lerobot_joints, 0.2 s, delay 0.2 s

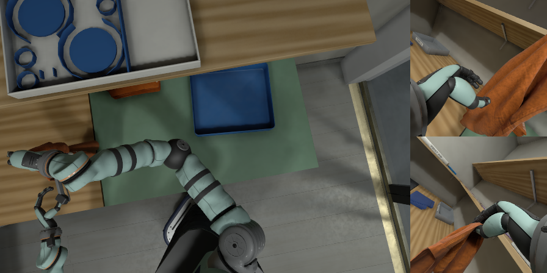R joints 69 31 -19 93 58 -86 50, 625 -91 536, 53 20 -82, 77 29 57, 0, tips 12 38 103, 19 42 105, 7 45 106. L joints 53 42 -58 89 13 -14 143, 592 20 305, 17 -96 -21, -98 -18 0, 32, tips 12 -18 104, 18 -62 105, 3 -62 105. Torso joints 361. Base. Camera 233 -335 1244, 6 -9 -99, -82 -58 0
{"right_j1.pos": 69.2, "right_j2.pos": 31.1, "right_j3.pos": -19.0, "right_j4.pos": 92.9, "right_j5.pos": 58.4, "right_j6.pos": -85.8, "right_j7.pos": 49.8, "right_grip.pos": 0, "right_thumb_x.pos": 11.9, "right_thumb_y.pos": 37.6, "right_thumb_z.pos": 102.8, "right_index_x.pos": 18.7, "right_index_y.pos": 42.3, "right_index_z.pos": 104.6, "right_middle_x.pos": 6.9, "right_middle_y.pos": 45.4, "right_middle_z.pos": 105.7, "left_j1.pos": 52.7, "left_j2.pos": 41.5, "left_j3.pos": -57.9, "left_j4.pos": 88.8, "left_j5.pos": 12.6, "left_j6.pos": -13.8, "left_j7.pos": 143.1, "left_grip.pos": 39, "left_thumb_x.pos": 12.1, "left_thumb_y.pos": -17.6, "left_thumb_z.pos": 104.3, "left_index_x.pos": 17.6, "left_index_y.pos": -61.9, "left_index_z.pos": 104.9, "left_middle_x.pos": 3.4, "left_middle_y.pos": -61.8, "left_middle_z.pos": 105.1, "t1.pos": 360.7, "forward.pos": 0.0, "left.pos": 0.0, "turn_left.pos": 0.0}

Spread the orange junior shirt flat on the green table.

{"right_j1.pos": 69.2, "right_j2.pos": 31.1, "right_j3.pos": -19.0, "right_j4.pos": 92.9, "right_j5.pos": 58.4, "right_j6.pos": -85.9, "right_j7.pos": 49.9, "right_grip.pos": 0, "right_thumb_x.pos": 17.1, "right_thumb_y.pos": 67.3, "right_thumb_z.pos": 84.1, "right_index_x.pos": 15.4, "right_index_y.pos": 21.7, "right_index_z.pos": 91.6, "right_middle_x.pos": 3.9, "right_middle_y.pos": 33.2, "right_middle_z.pos": 98.9, "left_j1.pos": 52.7, "left_j2.pos": 41.6, "left_j3.pos": -57.8, "left_j4.pos": 88.8, "left_j5.pos": 12.6, "left_j6.pos": -13.8, "left_j7.pos": 143.1, "left_grip.pos": 40, "left_thumb_x.pos": 12.2, "left_thumb_y.pos": -17.4, "left_thumb_z.pos": 104.4, "left_index_x.pos": 17.6, "left_index_y.pos": -61.9, "left_index_z.pos": 104.9, "left_middle_x.pos": 3.4, "left_middle_y.pos": -61.9, "left_middle_z.pos": 105.1, "t1.pos": 360.7, "forward.pos": 0.0, "left.pos": -0.1, "turn_left.pos": 0.0}
